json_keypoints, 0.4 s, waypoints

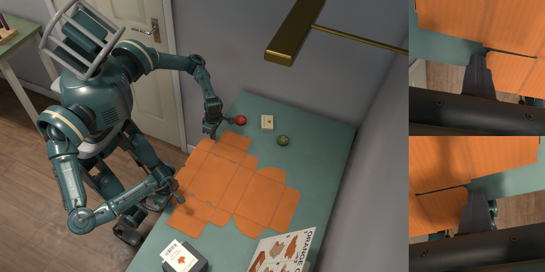R 404 -151 812, 1 1 -100, 0 -100 -1, 0. L 406 237 817, 0 0 -100, -2 -100 0, 0. Base. Camera 867 -659 2061, -31 55 -78, 89 46 -3
{"right": {"points": [403.1, -152.5, 932.1, 404.2, -141.2, 812.3, 404.1, -161.2, 812.0]}, "left": {"points": [405.7, 237.3, 936.6, 405.8, 226.8, 816.6, 406.2, 246.8, 816.5]}, "base": [0.0, 0.0, 0.000]}

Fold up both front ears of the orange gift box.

{"right": {"points": [403.1, -152.0, 931.2, 404.2, -140.1, 811.3, 404.1, -160.1, 811.0]}, "left": {"points": [406.6, 229.7, 960.0, 406.7, 218.8, 840.1, 407.1, 238.8, 839.9]}, "base": [0.1, 0.1, 0.000]}
